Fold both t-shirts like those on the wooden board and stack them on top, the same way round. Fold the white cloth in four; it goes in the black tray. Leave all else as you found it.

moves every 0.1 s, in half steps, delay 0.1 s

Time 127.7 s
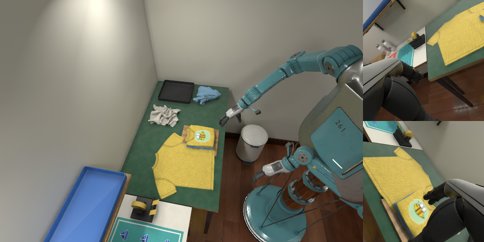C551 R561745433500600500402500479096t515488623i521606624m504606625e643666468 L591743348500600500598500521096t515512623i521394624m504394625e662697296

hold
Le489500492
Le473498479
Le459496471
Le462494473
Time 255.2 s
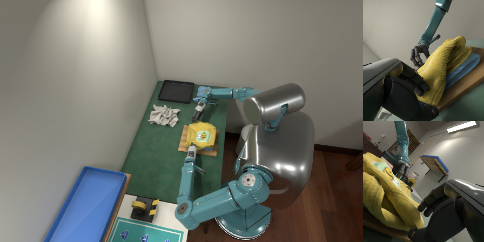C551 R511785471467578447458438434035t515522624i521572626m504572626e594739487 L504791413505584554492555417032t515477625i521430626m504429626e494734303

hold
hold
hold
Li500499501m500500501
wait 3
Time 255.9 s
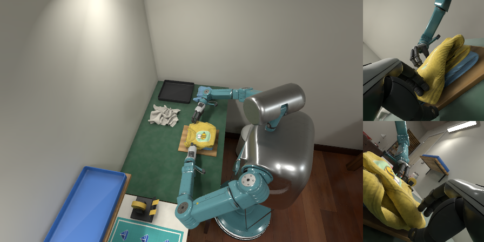C551 R510786471467578447458438434035t515522624i521572626m504572626e593739487 L504792413505584554492555417032t515477625i521430626m504430625e494734303

Li501500500
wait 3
Li500499500
hold
hold
Li499499500
hold
Rt500502501i500498500m500498500 Lt500499500i500501500
R500502500t500504499i500496499m500498499 Lt500495499i500504499m500502499
Rt501513498i500490498m500495499 L500502503t500497500i500503500m500503500
R499504499t502524493i500484495m501491497 Lt500495499i500503499m500502499
Rt503530489i499480493m501489496 Lt501488497i500507498m500504499
R499504499t503525490i499483494m500489497 L499502501t500497500i500504500m500504500
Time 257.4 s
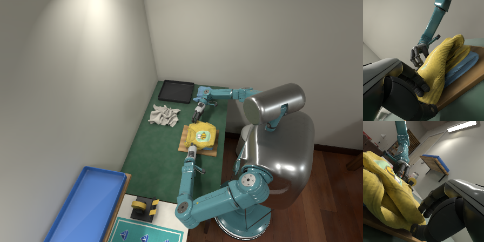C551 R510786471467578447458438434015t516534622i521562624m504567624e593739487 L504792414505584554492555417026t515473624i521433625m504432625e494734303

Rt501514494i500489496 Lt500495499i500503500m500502500
Rt502517492i500485495m500495499 L500502503t501489497i500507498m500504499
Rt502516493m500496499 Lt499500501i500501501m500503501
Rt501512495i499487496m500497500 Lt500498500i500501500m500501500
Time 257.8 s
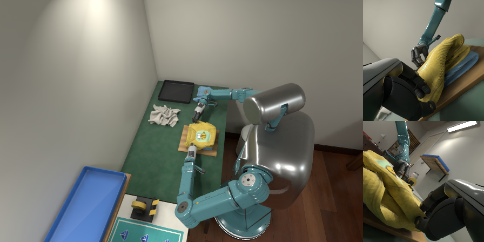C551 R510787471467578447458438434000t516543620i521558623m504557622e592740486 L504793414505584554492555417012t516465623i521439624m504436624e494734304

Rt501508497i499490497m500499501 Lt501489496i499508498m500505499
Rt501503500i499492499m500500502 Lt500502501i500499500m501500500
Rt500500501i499495499m500501501 Lt500495498i500504499m500503499
Rt500502501i500494499m500501501 Lt499509503i501496502m500499501
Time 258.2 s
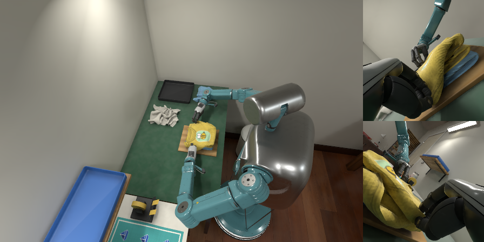C551 R510787471467578447458438434000t516543621i521557624m504555623e592740486 L504793414505584554492554417001t516457621i520444623m504440624e494734304

R500502497t500501501i500496499 Lt500503501i500498501
Rt500499501i500497500m500501501 Lt500494499i500503499m500502500
Ri500498500 Lt500503502i500498501m500500501
Rt500498501 Lt500495499i500503499m500502500
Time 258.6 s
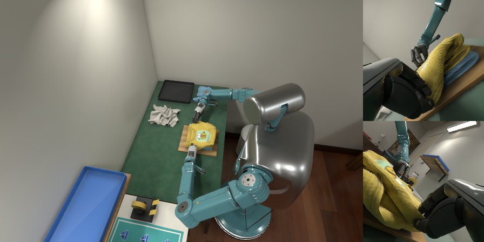C551 R510787471467578447458438434001t515540623i521555625m504556624e593740486 L504793414505584554492554416003t516460622i521443624m504440624e494734304

Ri500499500 Lt499506502i500498502m500500501
Rt501503499i500497499m500499500 Lt500501500i500499500
Rt501505499i500497499m500498500 Lt500495498i500503499m500502499
Rt501504499 Lt500501500i500501500m500501500
Rt501503499 Lt501494498i500505499m500503499
Rt501502499 Lt501489496i499508497m500504498
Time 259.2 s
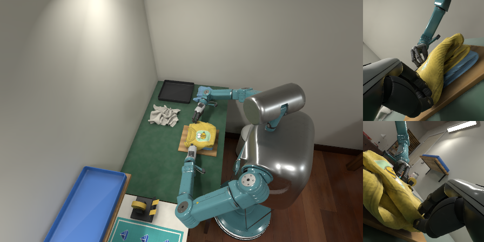C551 R510786471467578447458438434000t515539623i521555625m504555624e593740486 L504793414505584554492554416002t515460623i521443625m504442625e494734304

Rt500501500i500498500 Lt502483493i499511495m500506497
Rt501500500i500499500 Lt501488495i499508496m500504498
Rm500501501 Lt500507502i501497501m500497502
Rt501508498i499494498m500498500 Lt501499500i500503499m500498501
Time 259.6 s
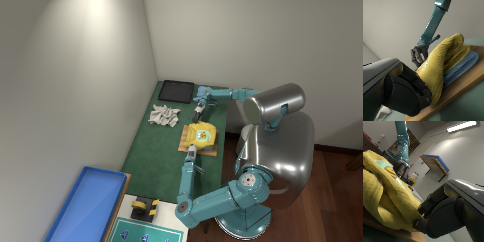C551 R510786471467578447458438434001t515538624i521554625m504555624e593740486 L504793414505584554492554416000t515454621i520446623m504446623e494734304

Rt502520492i499487494m500494497 Lt500504503i501500502m500501502
Rt504531485i498479490m501490495 L499498501
Rt505531483i498478489m501490495 Lt500501502i500502501m500503501
L500500500t500498501i500505500m500504500
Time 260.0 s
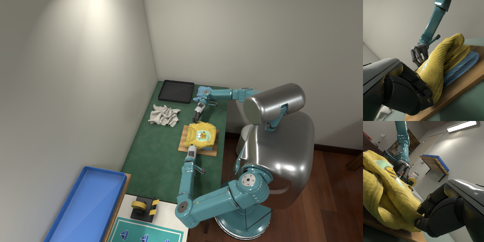C551 R510787470467578447458438434000t514544622i522554625m505549622e593740486 L504793414505584554492554416000t515459624i521445626m504446625e494734304

Rt506527485i497477489 Lt500496500i500505499m500504500
Lt500495500i500506499m500505500
Lt501494499i500506498m500505500
Rt506528485i498476488m500494497 Lt502486494i499510496m500504497
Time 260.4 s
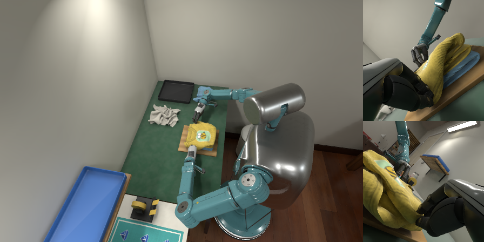C551 R510787470467578447458438434000t513545622i521554625m505549622e593740486 L504793414505584554492554416000t514458625i522448626m504450626e494734304

Lt504472487i497519491m501508495
Lt505462480i496525487m501511493
Lt505465481
Rm501494497
Lt505468482
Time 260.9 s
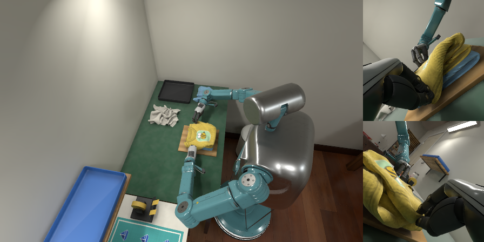C551 R510787470467578447458438434000t513545622i521554625m504548622e593740486 L504793414505584554492554416000t514453623i522450625m506451625e494734304

hold
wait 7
R500494503 L500492497
R501488504 L499484496
R500480506 L499476493
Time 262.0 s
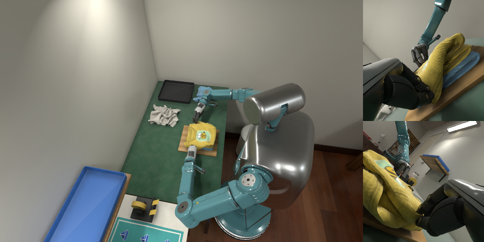C551 R510786471467578447458438434000t513545622i521554625m505549622e593740487 L504792414505584554492554416000t515453624i522450626m506451625e494734303

R500476506 L500470492
R500474506503500500500 L500468492499498499500e521522470
R501474504506502497500 L500468494497496500500e532536470
R503474503506502497500 L500468494496496501500e534536474
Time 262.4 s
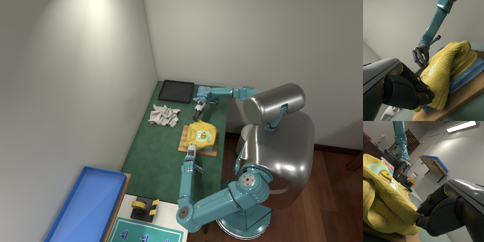C551 R510782472467579448458439433000t513545622i521554625m505549622e594738488 L503786412505584554493554416000t515453624i522450626m506451625e497736299

R504474501506502497500 L499466493496494501500t501495498i498506498m498501499
R506474500507502496500e518478518 L500466494496492499500t500497498i499503499m497500500
R507474501507502496500e518476518 L500466494496492499500t500500498i500502499m497499500
R508474500507502496500 L501466496494494500500t500501499i500501500m498498501
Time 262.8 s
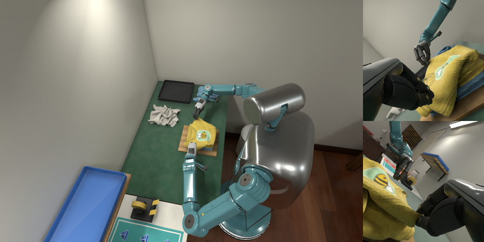C551 R511777472469582453455443431000t513545622i521554625m505549622e599734492 L503779411503586551496551414000t514455624i522449626m505450625e503742295

R510476499506502497500 L501466496496494501500t500502499i500499500
R508478497504502496500 L503468497497494500500t500500499i500499500
R508482497504500496500 L501472499497494500500t501498499
R507486499504500499500 L500478500497496500500t501496499i500499500m501501499
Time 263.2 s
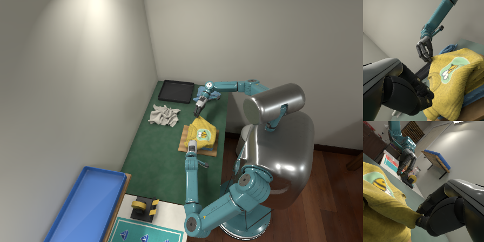C551 R513772472470585457452448429000t513545622i521554625m505549622e603730494 L503772410500587549500549413000t513458623i522451625m503449626e504744294

R506488500504500499500 L500484500497496500500
hold
hold
L500500500t501497499i501498501m500502500
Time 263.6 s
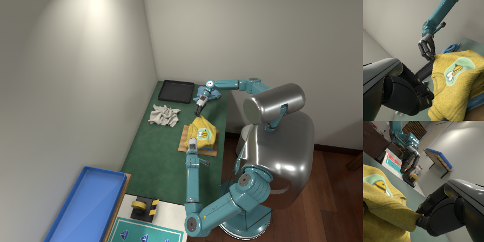C551 R514769472472587459451450428000t513545622i521554626m505549622e604728495 L504769410499588547503547412000t512458623i522452625m503449626e504744294

hold
Lm501502499
R500500503500502500500 L500500503497500500500t501498499m500501499
R500504508501502499500 L499498507494502500500t501502500i501497501m500499499
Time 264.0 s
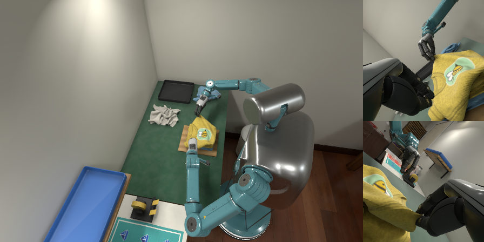C551 R514769472472587459451450428000t513545622i521554626m505549622e604728495 L504769410499588547503547412000t512458623i523450626m503449626e504744294

R500506514503504497500 L496496513492502500500t500506501i500493501m500495500
R500508520504504496500 L493496518486502500500t500509501i501490502m500493500
R499510524504506496500 L494496520483502500500t500506501i500491501m501495500
R499510524504506496500 L494494523483502500500t501506500i500490500m501494500
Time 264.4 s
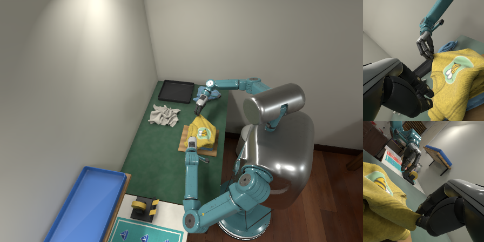C551 R514770475472588461449453428000t513545622i521554626m505549622e604728495 L503768412500591541502541409001t513462624i523446627m504445625e502743299

R500510523504506496500 L493496521483500500500t501503500i499492500m500497500
R499510524507504496500 L493494521483502500500t501504500i499494498m500495500
R500512525507504496500 L493494521483502500500i499498499m500497500
R499510524504506496500 L494494523483502500500t501505500i499496499m500495500
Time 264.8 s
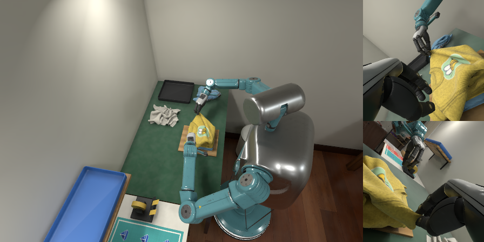C551 R514773480474590466445457429000t513545622i521554626m505549622e604727496 L501768416500596529501529404014t514468624i522438627m504440625e498740308

R500510523504506496500 L494496520484502502500m500496500
R500508520506504497500 L496496518486502500500t501504501i500496500m500495500
R499508516506504497500 L496496516489500500500t501503501i500497500m500496500
R499506513 L496496513492500500500
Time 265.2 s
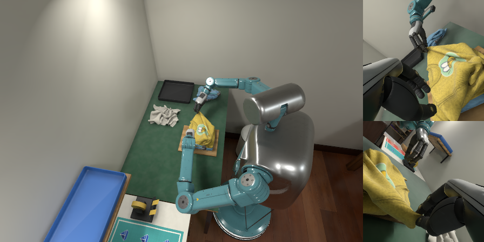C551 R514775485475592470441461429000t513545622i521554626m505549622e603727496 L500767420500598518499518402023t515472624i521434626m504434625e494737316

R500504508501502499500 L496498507494500500500
hold
hold
hold
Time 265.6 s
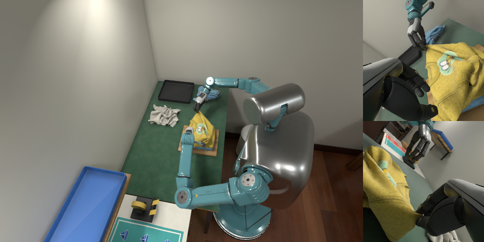C551 R514776487475593472440462430000t513545622i521554626m505549622e602727496 L500766421500599514499514401027t515474625i521432626m504432625e494736320

hold
hold
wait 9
L501504510497500500500
L502510518496498501500
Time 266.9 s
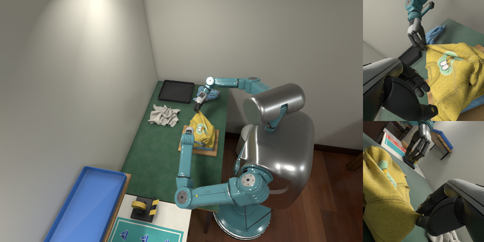C551 R514776487475593472440463430000t513545622i521554626m505549622e602727496 L500767421500599514499514401028t515475625i521432626m504432625e494736320

L502516527493496501500
L500522531492496500500t500499500i500501500m500501500
L502524530492496500500
L502528524492496500500
